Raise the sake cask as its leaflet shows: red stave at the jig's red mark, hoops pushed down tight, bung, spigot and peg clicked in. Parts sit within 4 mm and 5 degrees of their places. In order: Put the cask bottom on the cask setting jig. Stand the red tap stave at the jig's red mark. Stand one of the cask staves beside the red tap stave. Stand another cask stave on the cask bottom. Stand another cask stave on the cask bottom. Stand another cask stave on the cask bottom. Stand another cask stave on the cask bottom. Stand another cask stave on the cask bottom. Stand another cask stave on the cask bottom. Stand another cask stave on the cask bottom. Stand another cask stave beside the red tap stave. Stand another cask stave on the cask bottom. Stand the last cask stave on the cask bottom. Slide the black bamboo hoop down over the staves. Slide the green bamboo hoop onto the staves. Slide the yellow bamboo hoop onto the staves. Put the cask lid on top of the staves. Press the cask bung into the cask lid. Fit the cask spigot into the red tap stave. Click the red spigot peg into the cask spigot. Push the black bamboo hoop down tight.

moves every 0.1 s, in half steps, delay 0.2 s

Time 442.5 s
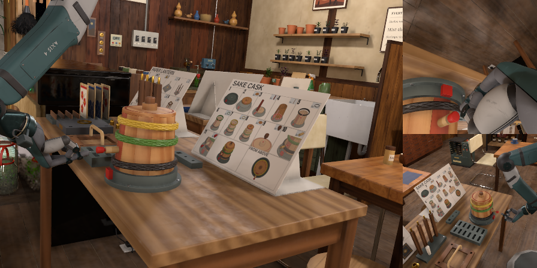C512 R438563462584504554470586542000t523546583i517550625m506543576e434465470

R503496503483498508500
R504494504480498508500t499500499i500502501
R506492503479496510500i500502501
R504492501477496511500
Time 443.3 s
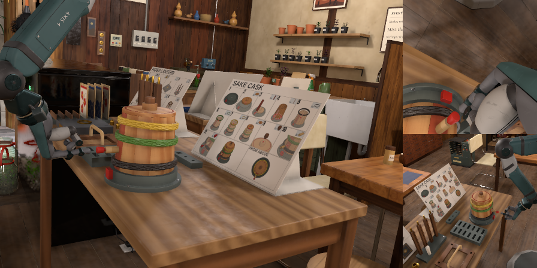C512 R439562463580527554458589517000t521544580i518548625m506544574e436448472

R507494504481496510500
R511496509486496505500
R515498510490498504500
R515500510
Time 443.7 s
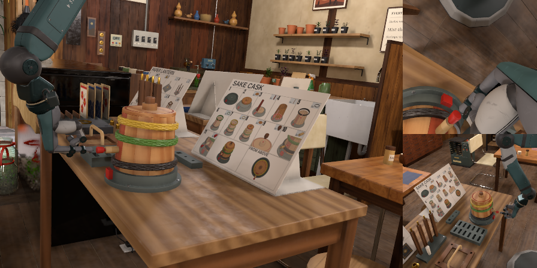C512 R440561463576541551451587503000t521544580i518548625m506544574e437435472

R515502510
R514502509
R515500510500500500500
Ri500498499
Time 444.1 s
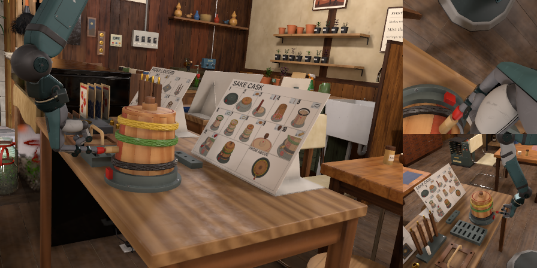C512 R443561465575544549450587500000t521544580i517549625m506544574e438431471

R513502510501500499500
Ri500497499
Ri500494498
hold
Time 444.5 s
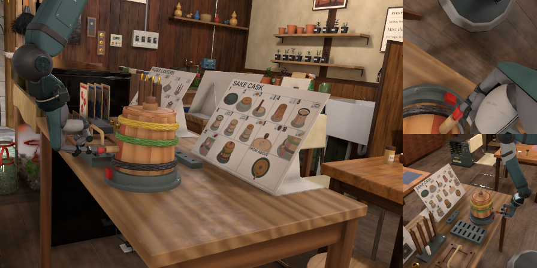C512 R443561465575544549450586499000t521544580i517550625m506544574e438431470

Ri500497499
Ri500497499
R513502510
R517502512
R520502514i500497499
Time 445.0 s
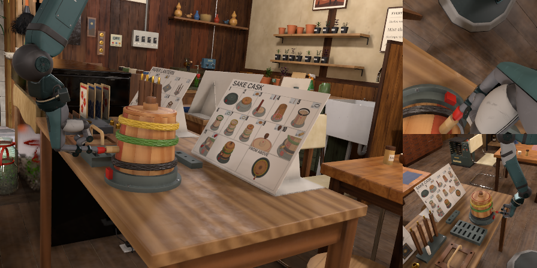C512 R443561465575544549450586499000t521544580i517549625m506544574e438431470

R520502514501500499500
hold
Ri500496499
hold
